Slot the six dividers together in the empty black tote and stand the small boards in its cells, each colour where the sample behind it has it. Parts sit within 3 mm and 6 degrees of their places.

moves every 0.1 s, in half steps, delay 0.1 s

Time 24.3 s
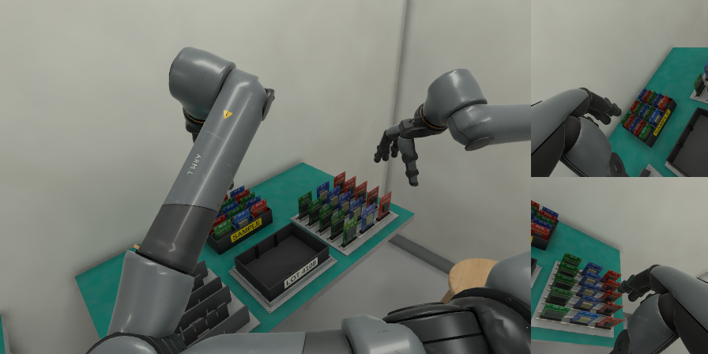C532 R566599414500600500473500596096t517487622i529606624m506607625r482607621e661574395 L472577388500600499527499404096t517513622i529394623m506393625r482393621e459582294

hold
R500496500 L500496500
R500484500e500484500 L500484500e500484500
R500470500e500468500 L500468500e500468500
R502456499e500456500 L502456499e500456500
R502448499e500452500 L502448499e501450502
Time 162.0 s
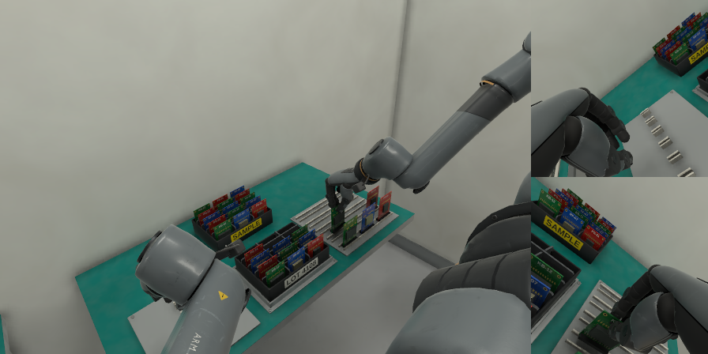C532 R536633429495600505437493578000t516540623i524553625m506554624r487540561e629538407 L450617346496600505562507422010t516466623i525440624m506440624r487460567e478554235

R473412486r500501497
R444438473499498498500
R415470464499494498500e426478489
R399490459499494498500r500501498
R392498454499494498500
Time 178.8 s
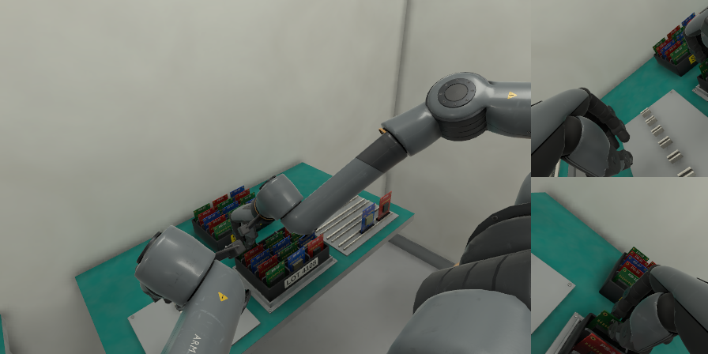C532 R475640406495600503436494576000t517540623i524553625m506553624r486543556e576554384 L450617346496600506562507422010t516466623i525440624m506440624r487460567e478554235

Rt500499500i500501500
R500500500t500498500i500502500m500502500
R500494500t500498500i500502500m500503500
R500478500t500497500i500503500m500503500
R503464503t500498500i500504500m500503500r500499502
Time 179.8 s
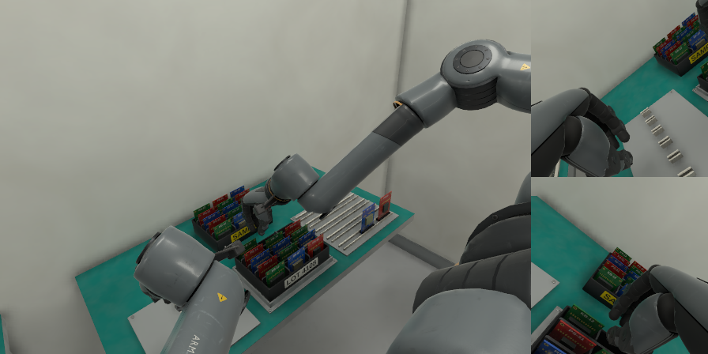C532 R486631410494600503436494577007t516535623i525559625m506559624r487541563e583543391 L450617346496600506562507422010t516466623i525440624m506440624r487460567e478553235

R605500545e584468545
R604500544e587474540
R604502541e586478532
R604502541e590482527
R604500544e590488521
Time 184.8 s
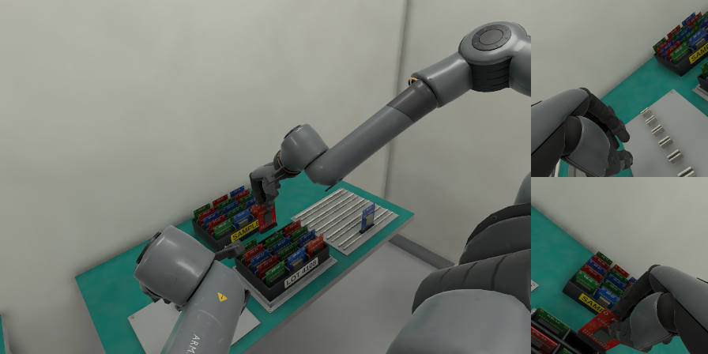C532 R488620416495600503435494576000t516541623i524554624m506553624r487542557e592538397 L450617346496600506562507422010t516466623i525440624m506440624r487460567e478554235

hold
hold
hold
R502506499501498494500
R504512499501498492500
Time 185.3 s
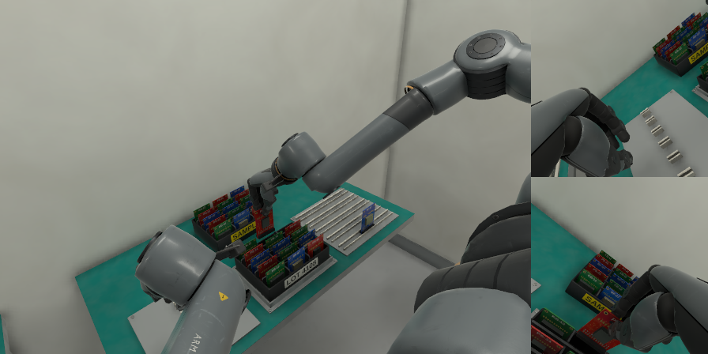C532 R487623416495600503435494576000t516541623i524554624m506553624r487542557e590541396 L450617346496600506562507422010t516466623i525440624m506440624r487460567e478554235

R502514499501500494500
R500518500
R500532500
R502550499
R500556500e489534496
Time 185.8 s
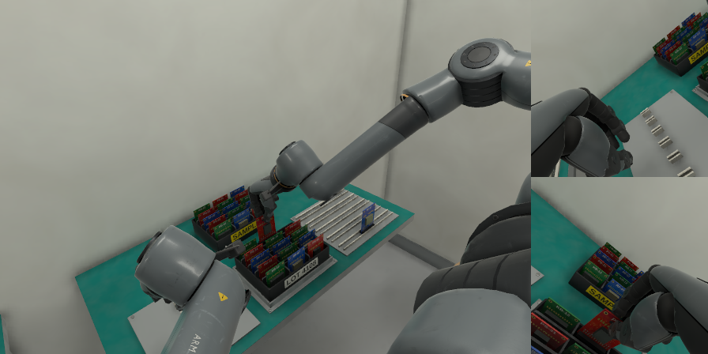C532 R488628416498600503435496576000t516541623i524554624m506553624r487542557e588544395 L450617346496600506562507422010t516466623i525440624m506440624r487460567e478554235

R501552502e486530493
R500536500
R503524500
R502510499
hold
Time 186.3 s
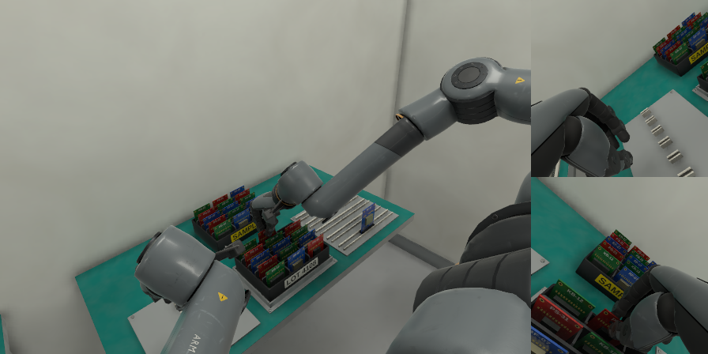C532 R488640416499600504435496576000t516541623i524554624m506553624r487542557e586551393 L450617346496600506562507422010t516466623i525440624m506440624r487460567e478553235

hold
R498502501t501508497i500495498m500496498
R498504501t501500500i500499500m500499500
Rt500499500i500501500m500501500
Rt500499500i500502500m500502500
Rt500499500i500503500m500503500
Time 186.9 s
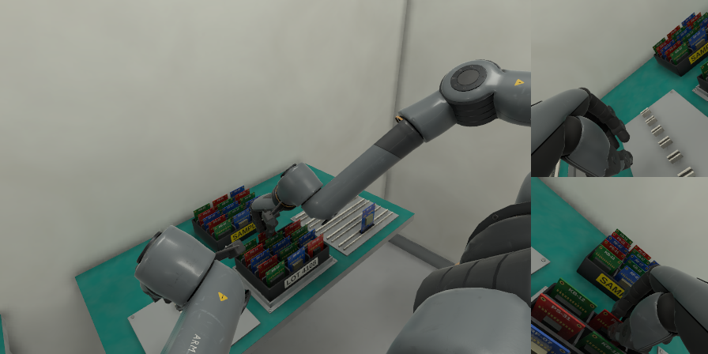C532 R488641416498600504435496576000t517538624i524554625m506554625r487542557e586552393 L450617346496600506562507422010t516466623i525440624m506440624r487460567e478553235

R500494500t500498500i500503500m500503500
R500478500t500497500i500503500m500503500
R501462502r500499503
R515458503m500502500r500499505
R535462510i500501500r500499505
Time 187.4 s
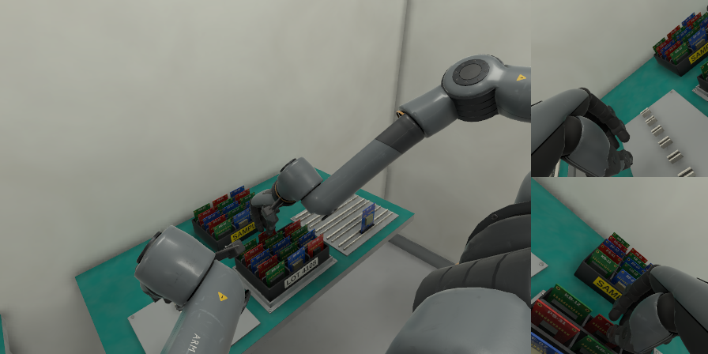C532 R488637416498600503435496576006t516536624i525558625m506558624r487542558e587549394 L450617346496600506562507422010t516466623i525440624m506440624r487460567e478553235

R562474516r500499506e554458531
R586488522500502500500e572466537
R598498525r500500503e582474536
R600502527500500500500r500500502e585476531
R600500527501500502500e586482525
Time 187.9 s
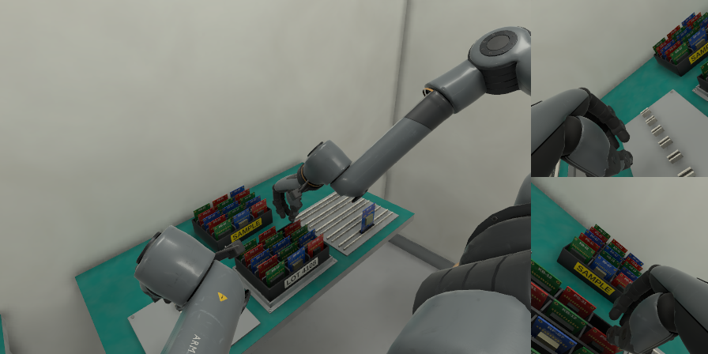C532 R505631420498600504436495576007t516535624i525559625m506559624r487540566e602540402 L450617346496600506562507422010t516466623i525440624m506440624r487460567e478554235

R598502525e589484520
R598502525498502501500e590488514
R598500525e589488507
R598500525500502500500e589490501
R598500525e590494496
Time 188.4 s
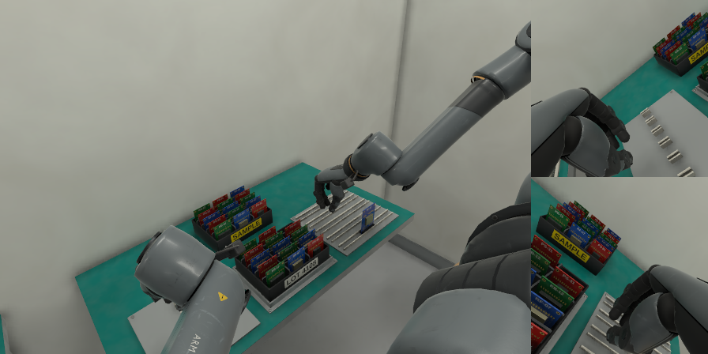C532 R532631427496600505436494577007t516535624i525559625m506559624r487540567e627536407 L450617346496600506562507422010t516466623i525440624m506440624r487460567e478554235

R597502526500502500500e590492490
R590506524e579496486
R569516518500500500500e558506488
R542526510500500500500e532516494
R517520504e510512500
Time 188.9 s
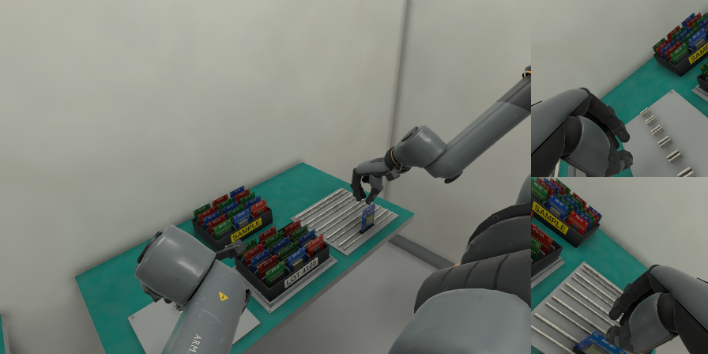C532 R555632432496600505437493578007t516535624i525559625m506559624r487540567e648536404 L450617346496600506562507422010t516466623i525440624m506440624r487460567e478554235

hold
hold
hold
R500522500t500503500i500497500m500498500
R500544500t500505500i500495500m500495500
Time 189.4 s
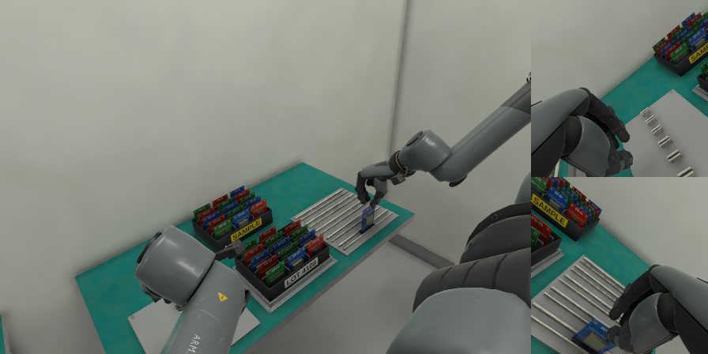C532 R558635433496600505437493578007t516535624i525559625m506559624r487540567e650537404 L450617346496600506562507422010t516466623i525440624m506440624r487460567e478553235

R501536502i500495500
R498514501t500505500i499494500m500495500
R500502500t501502499i500498499m500499499
Rt501509497i500496498m500497498r500500498
Rt502516493i499493496m500494496r500500497
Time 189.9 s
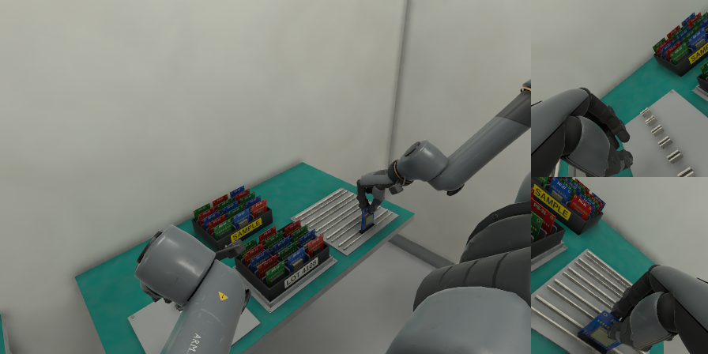C532 R558641433496600505437493578000t516539624i524554625m506554625r487540567e649542405 L450617346496600506562507422010t516466623i525440624m506440624r487460567e478553235

R500496500t502518493i499492496m500493496
R500474500i499491496m500492496r500500497
R500446500r500500497e514458491
R502416499i499491497r500500497e516438484
R496400498r500500497e515428480
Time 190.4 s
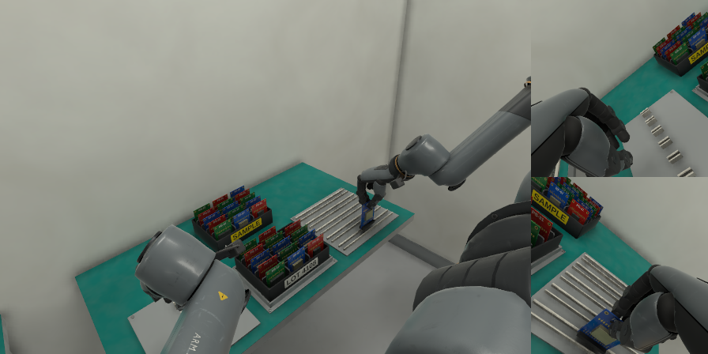C532 R558638434496600505437493578000t516541623i524554624m506554624r487540563e650538405 L450617346496600505562507422010t516466623i525440624m506440624r487460567e478554235

R473410496e491438486
R445436491m500493497r500501497e460456499
R416466489e428476510
R395488489499498498500e406492515
R386500485r500501499e396504513
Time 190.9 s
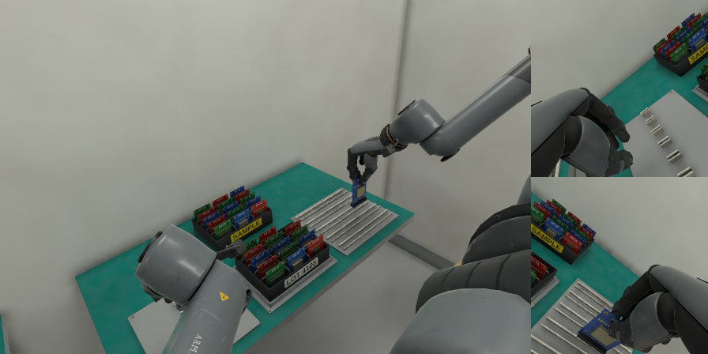C532 R548616432496600505437493578000t516541623i524554625m506554624r487541558e644525403 L451617346495600506562507422010t516466623i525440624m506440624r487460567e478554235

R388500484e397504504
R391498484498498501500e399510498
R392498483e401514491
R391504484e402522485
R395510486500500500500e405528480
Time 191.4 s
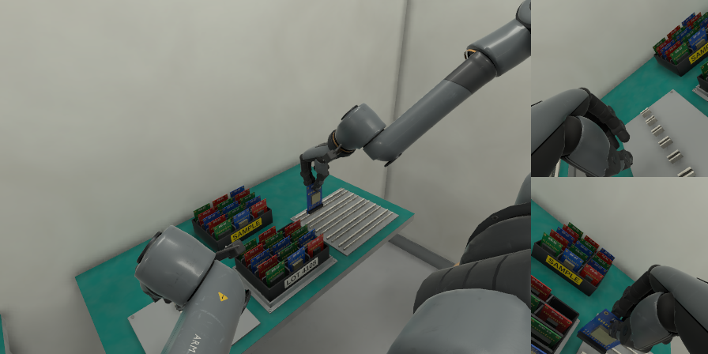C532 R520616428496600503436495577000t516541623i524554625m506554624r487542557e616527403 L450617346496600506562507422010t516466623i525440624m506440624r487460567e478554235

R424528490e430538485
R456540494e457540492
R486530499e482524497
R500510503 L504498502
hold
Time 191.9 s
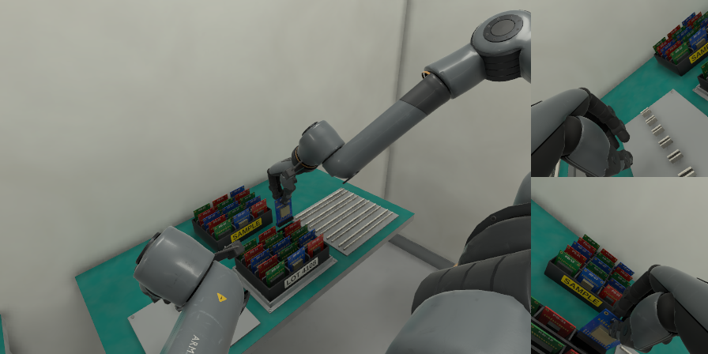C532 R500623426497600503436496577000t516541623i524554625m506554624r487542557e599535400 L450617346496600506562507422010t516466623i525440624m506440624r487460567e478554235

hold
R500512497502500499500 L499500498
R502526496502500496500
R502542499
R501552502
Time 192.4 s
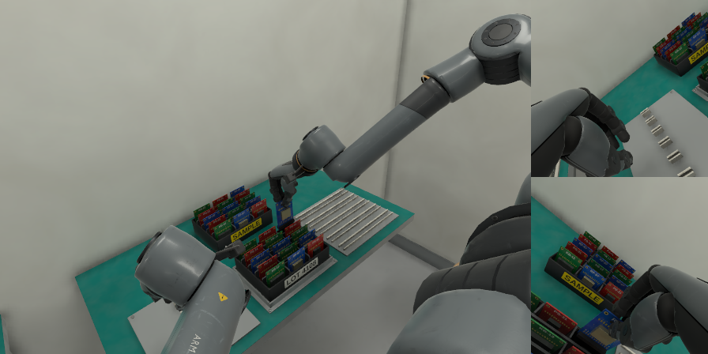C532 R500625425497600503436495577000t516541623i524554625m506554624r487542557e598537400 L450617346496600506562507422010t516466623i525440624m506440624r487460567e478554235

R502556499
R500550500e490534498
R500538500e489524496
R500524500
hold
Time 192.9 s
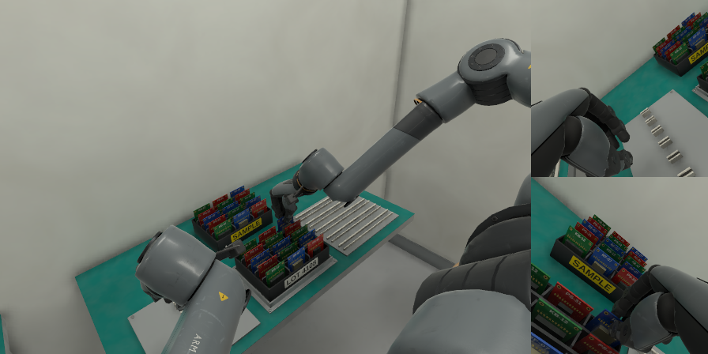C532 R500639425498600504436496577000t516541623i524554625m506554624r487542557e596546399 L450617346496600505562507422010t516466623i525440624m506440624r487460567e478554235

R502504499
hold
hold
R500502500t501508497i500495498m500496498
R501504502t500501500i500499500m500499500
Rt500499500i500501500m500501500
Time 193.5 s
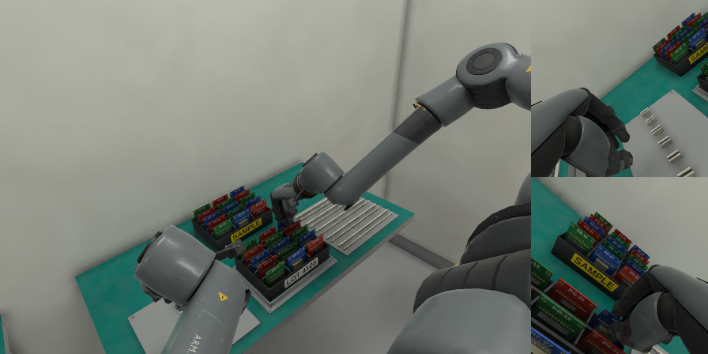C532 R501641425498600504436496577000t516541623i524554625m506554624r487542557e595547399 L450617346496600506562507422010t516466623i525440624m506440624r487460567e478554235

Rt500499500i500502500m500502500
R500500500t500498500i500502500m500503500
R500496500t500498500i500503500m500503500
R500478500
R500462500t500498500i500502500r500499503
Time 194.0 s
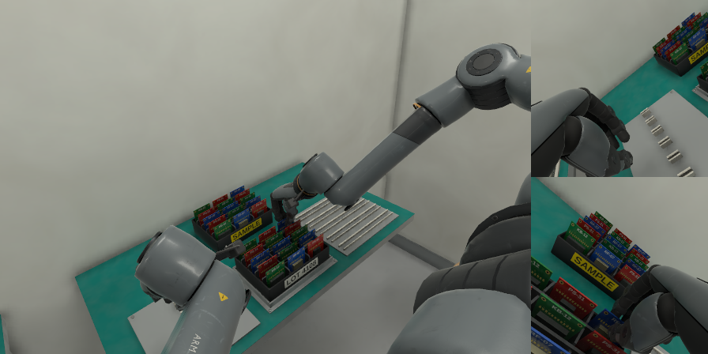C532 R501641426498600504436496577003t516538623i524557625m506557624r487542557e596547399 L450617346496600506562507422010t516466623i525440624m506440624r487460567e478554235

R506450495t501498500r500499505
R517446486m500501500r500499505e522450505
R540450467t500498500r500499506e536444509
R562460449501502502500t500499500e553450514
R574470439r500500503
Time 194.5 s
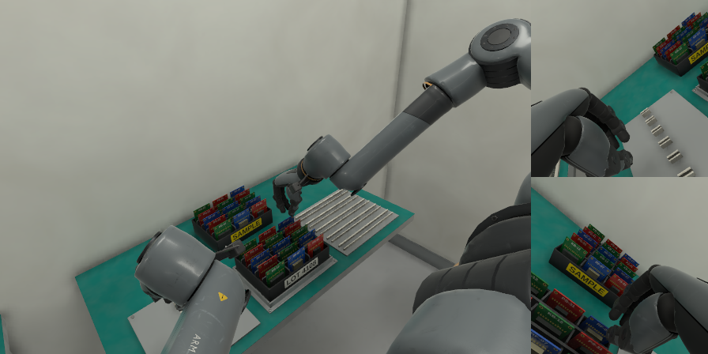C532 R504629422498600504436496577007t517535623i525559625m506559624r487541563e601537401 L450617346496600506562507422010t516466623i525440624m506440624r487460567e478554235

R579478435
R577480436500500500500r500500501e559472508
R577482436e552472504
R574482436500502500500e552478504
R568482441e545482501
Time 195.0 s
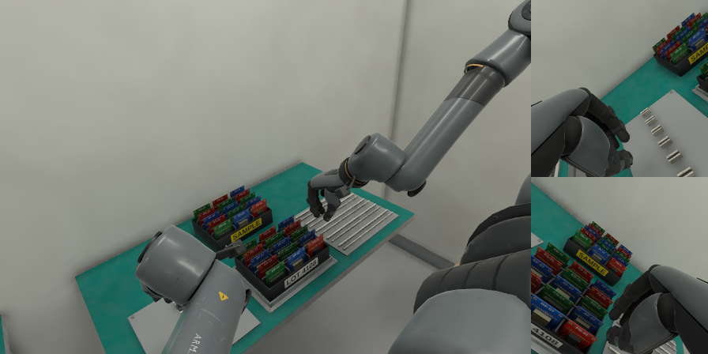C532 R525622405496600505437493577008t517535623i525559625m506559624r487540566e617528404 L450617346496600505562507422010t516466623i525440624m506440624r487460567e478554235

R554488455e537486501
R535492471500500500500e523490499
R517498486
R505500496
hold
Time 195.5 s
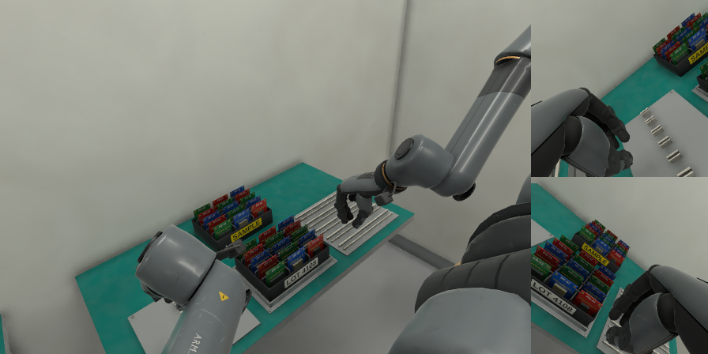C532 R537618395495600506437492578008t517535623i525559625m506559624r487540567e626525404 L451617346496600506562507422010t516466623i525440624m506440624r487460567e478553235

hold
hold
hold
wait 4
R502500499
hold
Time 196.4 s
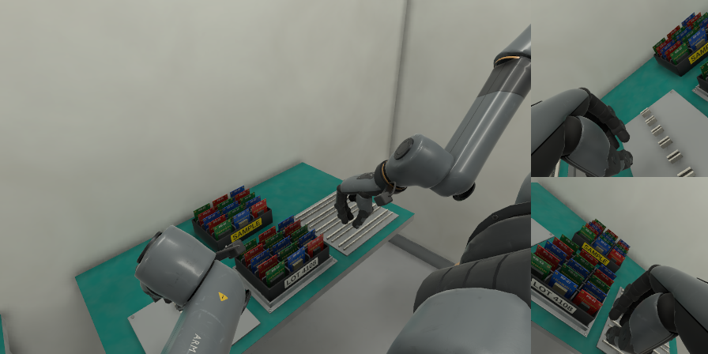C532 R537618395495600506437493577008t517535623i525559625m506559624r487540567e626525404 L450617346496600506562507422010t516466623i525440624m506440624r487460567e478553235

hold
hold
hold
hold
hold
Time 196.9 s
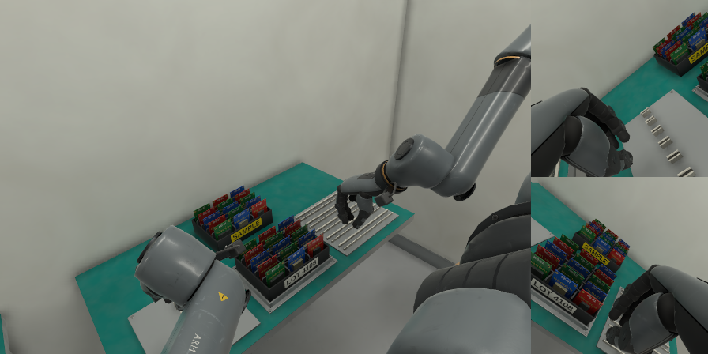C532 R537618394495600506437493577008t517535623i525559625m506559624r487540567e626525404 L450617346496600506562507422010t516466623i525440624m506440624r487460567e478553235

done
